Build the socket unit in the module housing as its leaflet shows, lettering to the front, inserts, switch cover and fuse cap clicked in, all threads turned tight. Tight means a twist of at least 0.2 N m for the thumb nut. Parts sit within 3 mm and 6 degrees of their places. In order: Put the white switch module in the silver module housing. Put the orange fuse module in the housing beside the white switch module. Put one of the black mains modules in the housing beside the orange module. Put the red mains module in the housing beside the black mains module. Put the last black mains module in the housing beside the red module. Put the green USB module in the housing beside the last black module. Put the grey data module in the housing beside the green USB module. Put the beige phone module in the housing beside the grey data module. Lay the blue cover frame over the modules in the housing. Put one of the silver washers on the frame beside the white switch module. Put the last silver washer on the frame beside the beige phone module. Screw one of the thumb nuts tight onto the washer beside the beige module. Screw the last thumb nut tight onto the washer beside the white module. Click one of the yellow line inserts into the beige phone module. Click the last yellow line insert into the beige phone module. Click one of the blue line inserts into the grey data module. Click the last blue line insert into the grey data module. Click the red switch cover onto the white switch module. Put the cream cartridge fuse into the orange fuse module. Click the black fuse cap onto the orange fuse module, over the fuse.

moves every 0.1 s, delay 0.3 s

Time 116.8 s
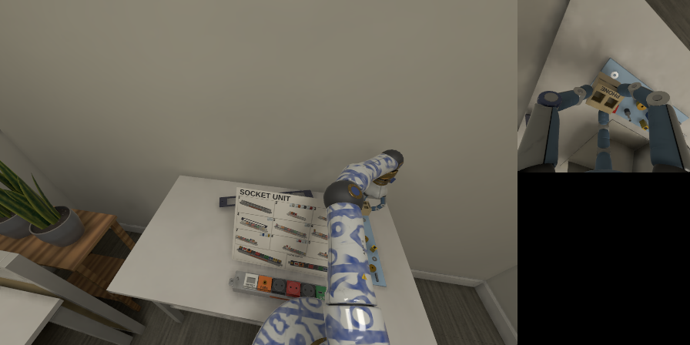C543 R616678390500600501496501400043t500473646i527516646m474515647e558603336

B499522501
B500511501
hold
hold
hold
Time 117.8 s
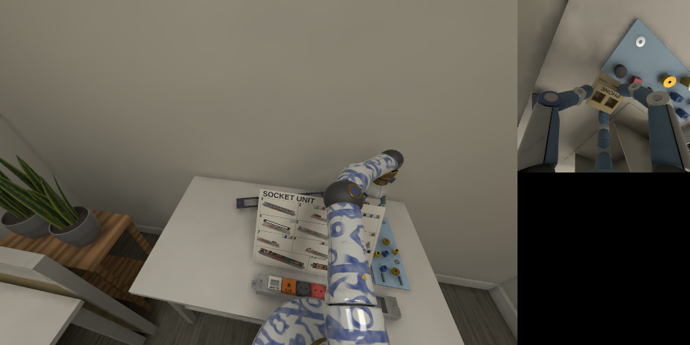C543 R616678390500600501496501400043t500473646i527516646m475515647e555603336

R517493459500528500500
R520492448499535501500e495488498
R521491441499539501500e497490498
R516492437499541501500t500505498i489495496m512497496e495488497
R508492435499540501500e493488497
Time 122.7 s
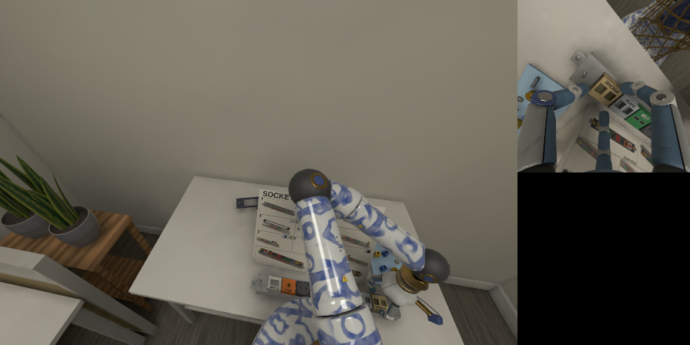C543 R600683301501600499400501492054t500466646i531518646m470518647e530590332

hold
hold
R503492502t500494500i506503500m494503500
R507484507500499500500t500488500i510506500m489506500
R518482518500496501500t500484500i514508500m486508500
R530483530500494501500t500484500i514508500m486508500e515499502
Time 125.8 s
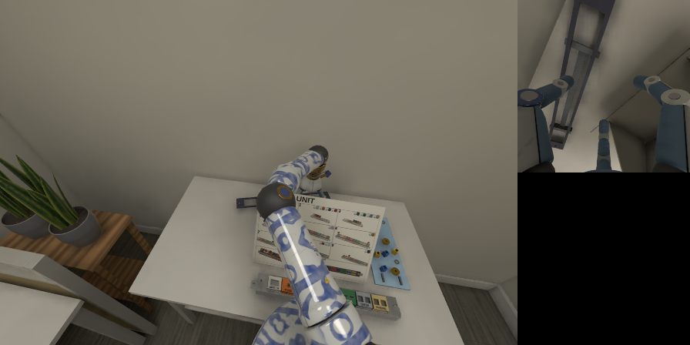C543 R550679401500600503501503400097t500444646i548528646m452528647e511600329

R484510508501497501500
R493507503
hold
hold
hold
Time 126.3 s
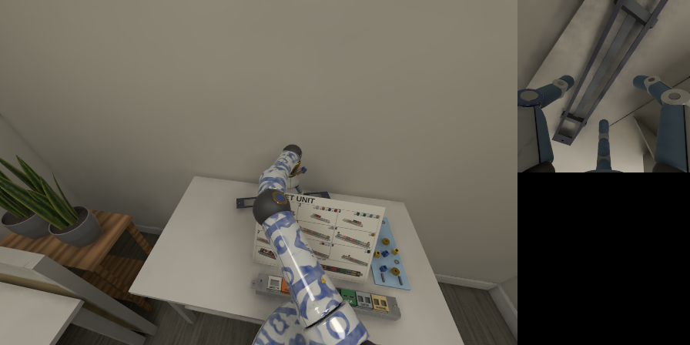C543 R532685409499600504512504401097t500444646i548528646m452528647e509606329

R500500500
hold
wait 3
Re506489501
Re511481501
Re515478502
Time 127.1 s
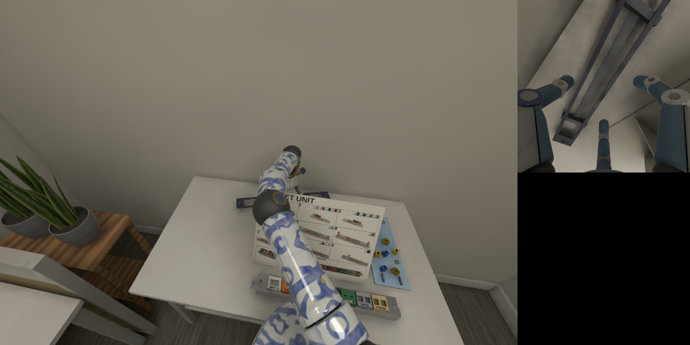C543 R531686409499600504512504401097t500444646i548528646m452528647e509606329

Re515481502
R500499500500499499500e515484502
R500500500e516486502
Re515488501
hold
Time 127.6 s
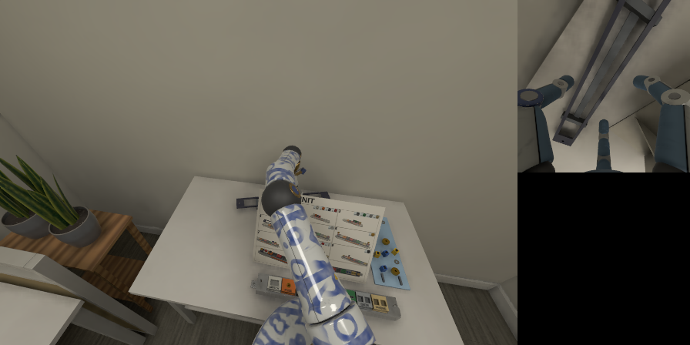C543 R532686409499600504511504401097t500444646i548528646m452528647e514598330

hold
hold
hold
R500502500
R499512501501500501500
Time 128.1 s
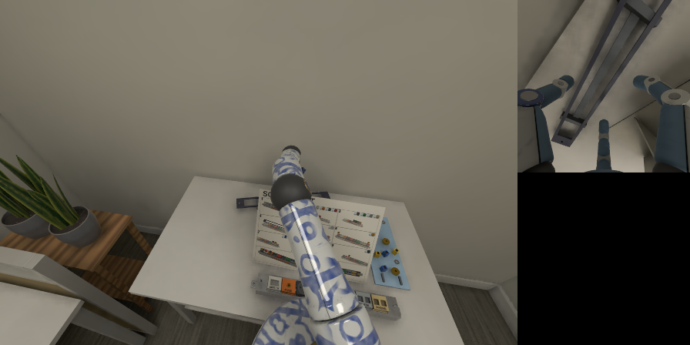C543 R532686409500600504512504401097t500444646i548528646m452528647e520593331

R499523501
R499522501
R499515501
R500510500
R500509500
R500505503
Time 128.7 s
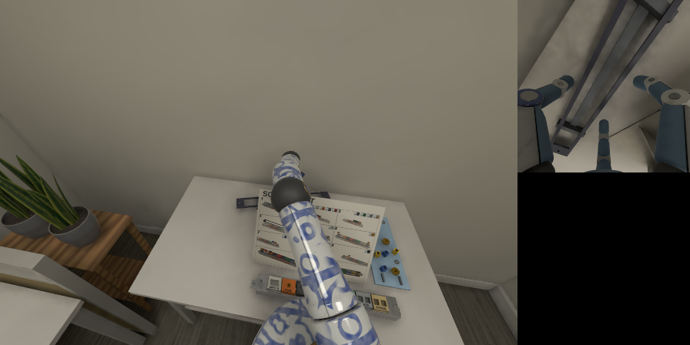C543 R531693409499600505512505401097t500444646i548528646m452528647e520598332

R499501505
R500499504
R500500501
hold
R500500500
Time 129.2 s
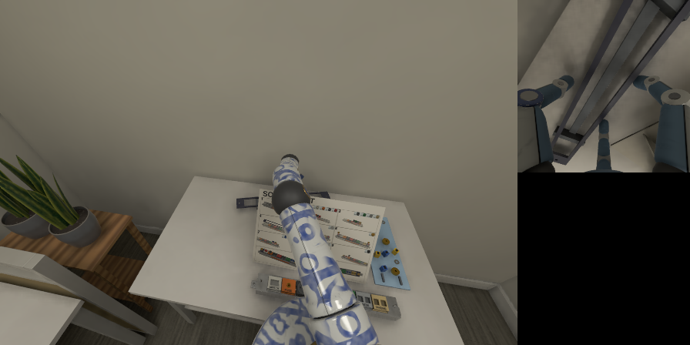C543 R531697410499600505512505401097t500444646i548528646m452528647e521601333

Rt500510500
Rt500507501
Rt500503502
Rt500503502
Rt500503502
Rt500503502
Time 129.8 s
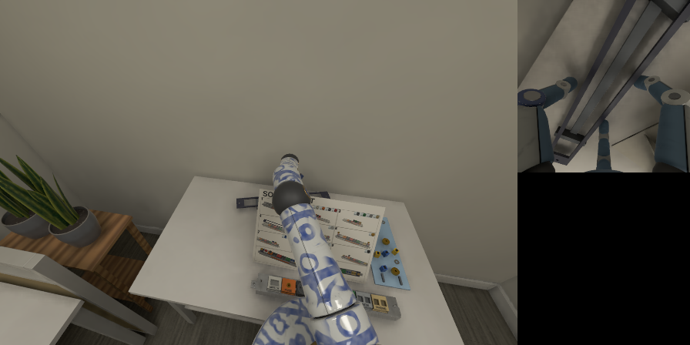C543 R531697411499600505512505401092t500450646i548528646m451528647e521602333

Rt500504502
Rt500504502
Rt500505501
Rt500506501
Rt500507501
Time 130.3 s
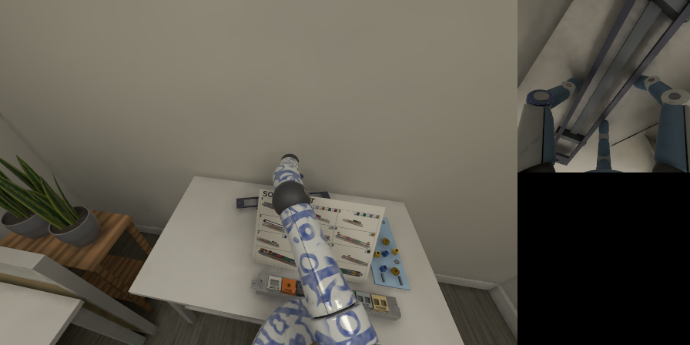C543 R531697411499600505512505401090t500454650i548528646m451528647e521602333

Rt500507500
Rt500509500
Ri500498500m500498500
hold
Rt500506499m501496500
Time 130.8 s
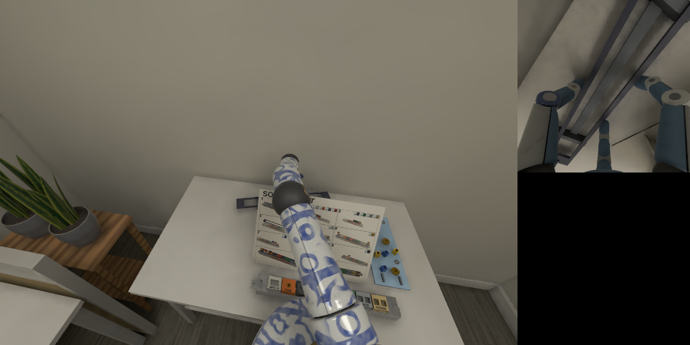C543 R531697411499600505512505401087t500459652i548529646m451530647e521602333

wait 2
R500498500
R500496500
R500493500
R500490500
R498485499501499500500
R493481496500497500500
R480481488500490500500
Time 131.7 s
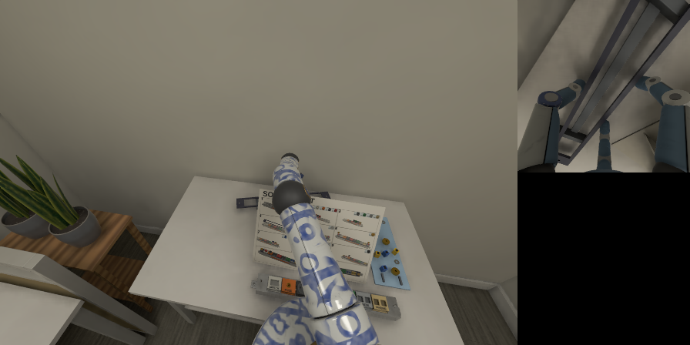C543 R531696411499600505512505401087t500461652i549530646m451530647e521601333

R467482481500484499500
R458486476499480499500
R455492475499478499500
R454495475499477499500
R454495475499477499500
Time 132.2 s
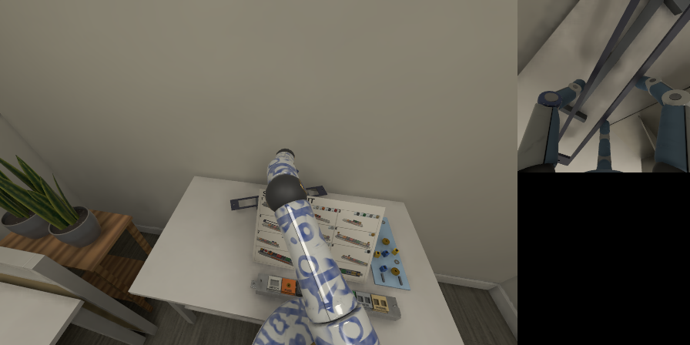C543 R520686405499600506529506404087t500461652i549530646m451530647e513588326

R454495476500478499500
R455495477500478499500
R455496477499477499500
R456496477499477499500
R459495477499476499500
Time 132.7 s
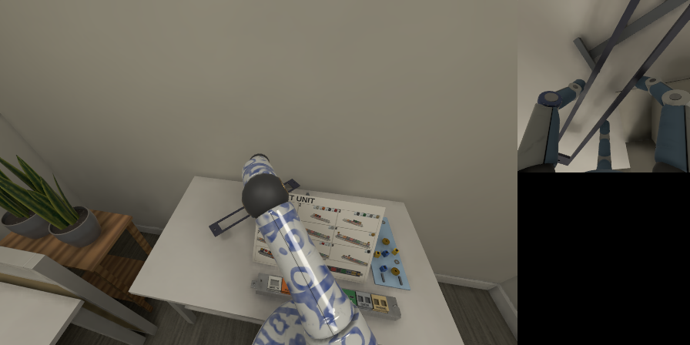C543 R495683391499600505566505425087t500461652i549530646m451530647e501580316

R463494477500476499500
R467495478500476500500
R471495479499476500500
R475495480499475499500
R479495480500475499500
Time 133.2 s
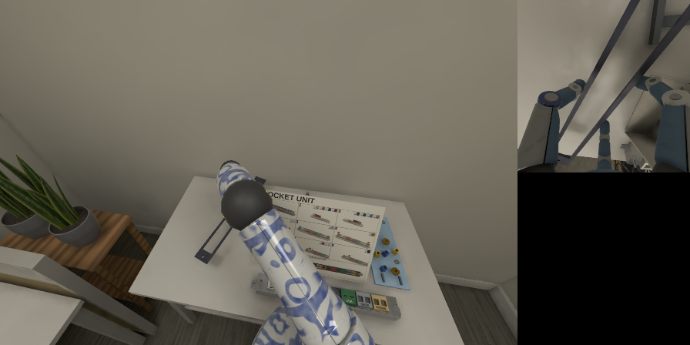C543 R475681380499600504591502458087t500461652i549530646m451530647e495577309

R483495480500475500500
R486494481499475500500
R490494481499475499500
R493494481499475499500
R495495480500475500500
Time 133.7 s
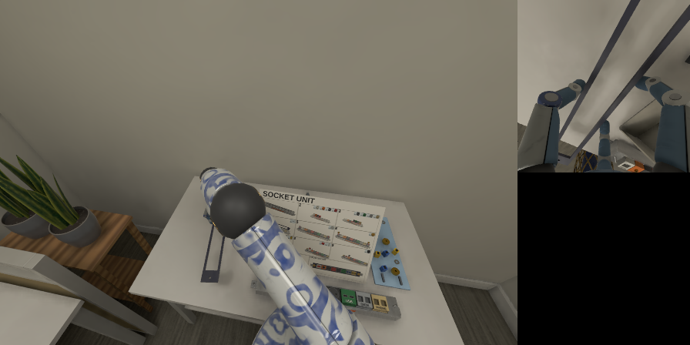C543 R462679369499600503600501504087t500461652i549530646m451530647e492573304

R498495479500475500500
R501495477499475499500
R502494477499475499500
R503494478499476499500
R504494478499476500500
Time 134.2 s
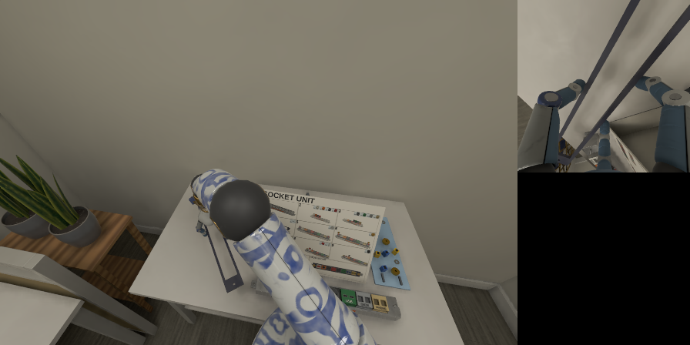C543 R458676358499600503587500549087t500461652i549530646m451530647e494566299

R504495477499475500500
R504496477500475499500
R504496478500475499500
R504497479499476500500
R503500482499480500500
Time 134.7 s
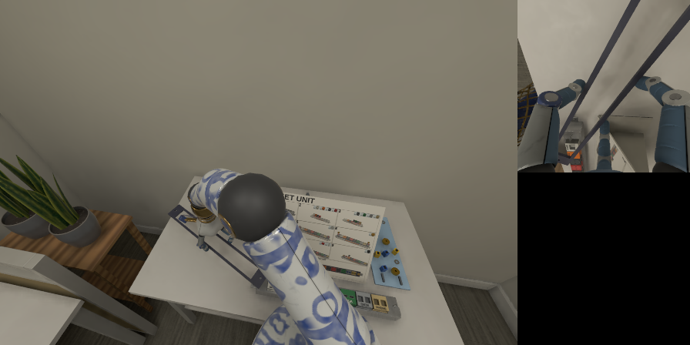C543 R460674345499600502555500584087t500461652i549530646m451530647e499558295

R502502487499485499500
R501501493
R501500498499498500500
hold
R500500500500500500500
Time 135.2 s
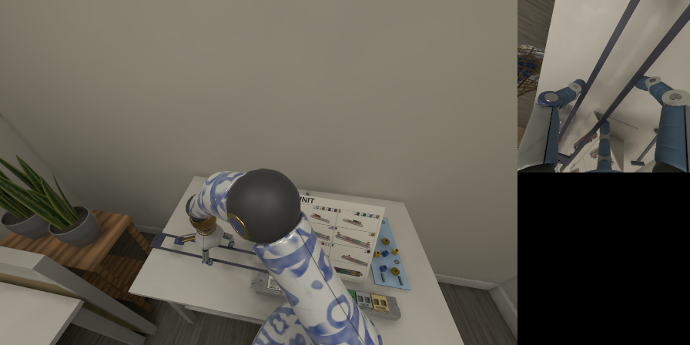C543 R462673335499600501517499599087t500461652i549530646m451530647e503554292

hold
hold
R500499500 B498496500
B493487500
B489478500
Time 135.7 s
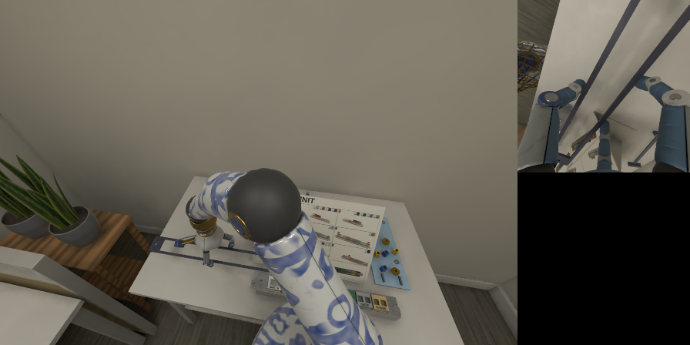C543 R462674335499600501515500599087t500461652i549530646m451530647e503554292

B485470500
B482464500
B480459500
B478456500
B478456500
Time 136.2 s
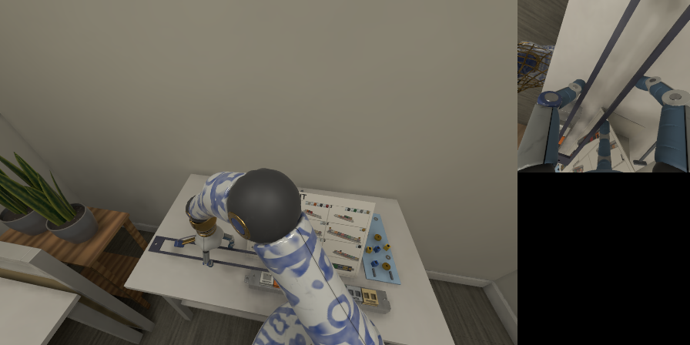C543 R462674334499600501515500599087t500461652i549530646m451530647e503554292

B479458500
B480460500
B483466500
B487473500
B491481500
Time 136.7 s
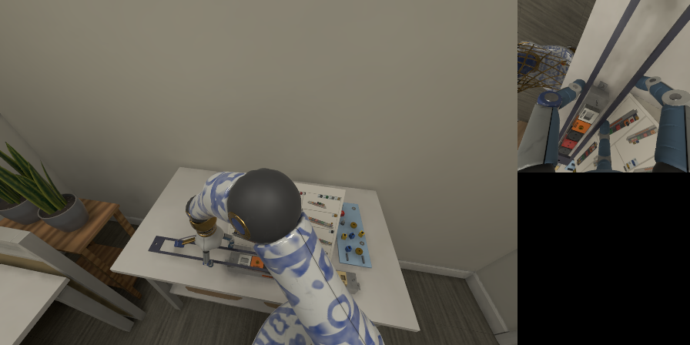C543 R462674334499600501515500599087t500461652i549530646m451530647e505554291

B495490500
B500493500
B503484500
B506470500
B509457500
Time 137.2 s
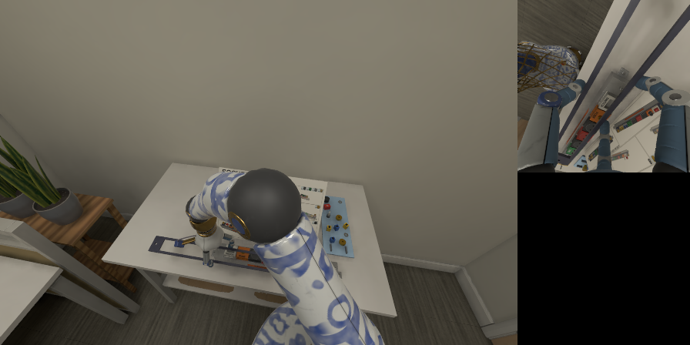C543 R462674335499600501515499599087t500461652i549530646m451530647e502554292

B511449500
B511445501
B511445501
B511449500
B509458500
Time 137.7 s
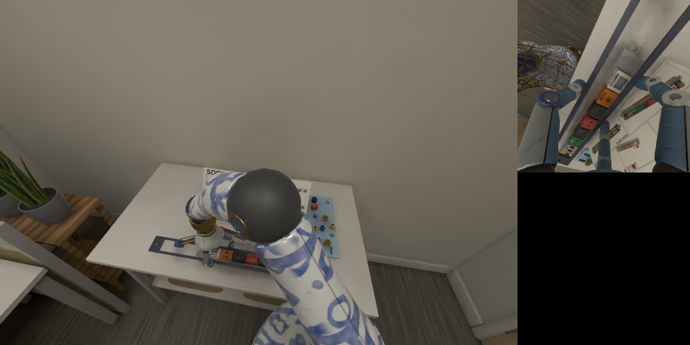C543 R462674334499600501515500599087t500461652i549530646m451530647e503554292

B506469500
B503483500
hold
hold
hold
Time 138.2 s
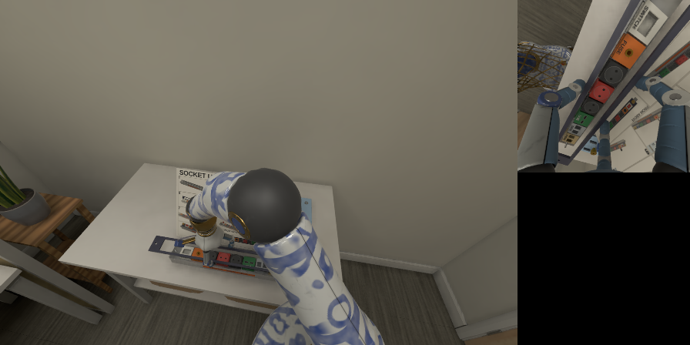C543 R462674335499600501515500599087t500461652i549530646m451530647e503554292

hold
hold
hold
hold
R501499500
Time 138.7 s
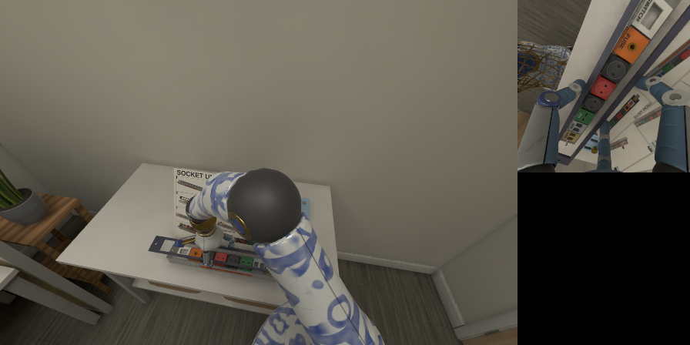C543 R462674335499600501515500599087t500461652i549530646m451530647e503554292

R506500500499500500500
R513501501
R522509502498500500500
R526518502496500500500
R520519502
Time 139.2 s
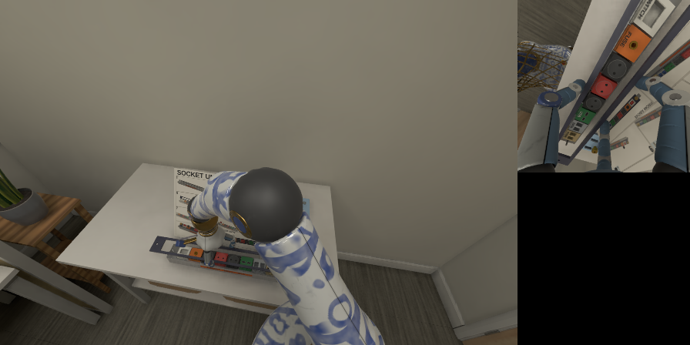C543 R464674335499600500515500599087t500461652i549530646m451530647e504553293

R510514501498500500500
R504508500
R501503500
hold
hold
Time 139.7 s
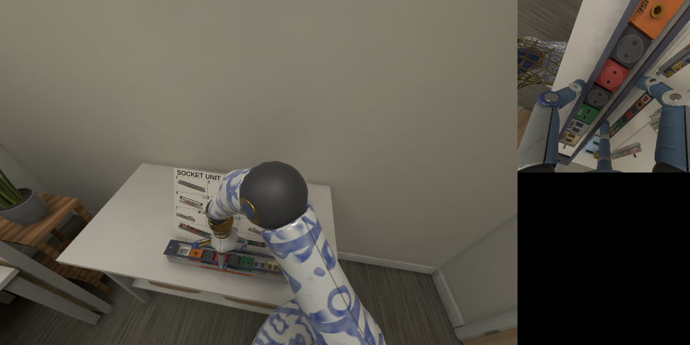C543 R473682335499600495515505599087t500461652i549530646m451530647e506556299

hold
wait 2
R500501501501501502500
R500502502502501503500
R500502501502500503500
hold
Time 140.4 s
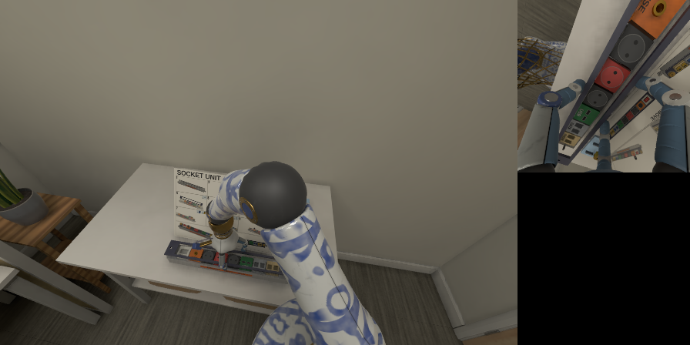C543 R473682335499600495515505599087t500461652i549530646m451530647e506556299

hold
hold
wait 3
R500501500
R500502500
R500502500
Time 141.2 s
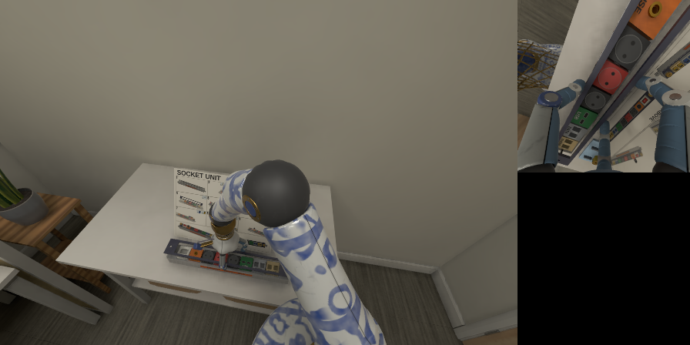C543 R473683336496600498516503599087t500461652i549530646m451530647e507556299

R500503499
R500504499
R500503500
hold
R501500500
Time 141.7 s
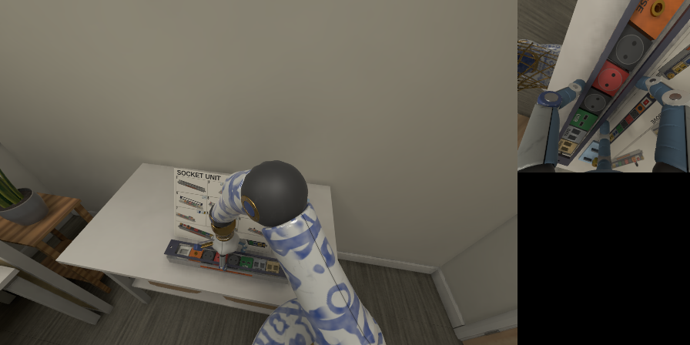C543 R472685336496600498516503599087t500461652i549530646m451530647e507557300

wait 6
R501499500
hold
hold
R501502500
R501504500
R501506500
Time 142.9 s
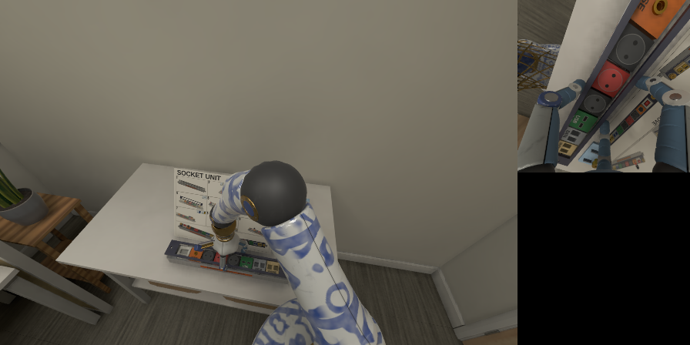C543 R473686336496600498516503599087t500461652i549530646m452530646e506557300

R501506500
R500506500
R500505500
R501503500
hold
